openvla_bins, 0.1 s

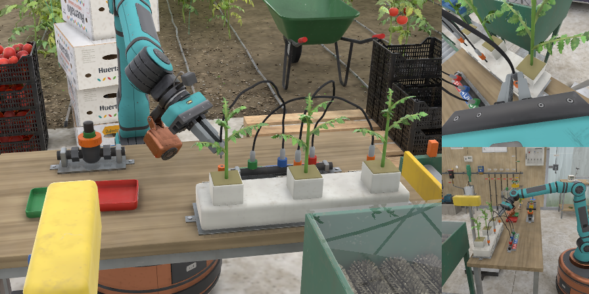R -9 -4 1289, 67 73 -13, -54 36 -76, 11. Camera 705, -1 -90 -43

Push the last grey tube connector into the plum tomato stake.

128 130 130 128 128 128 0
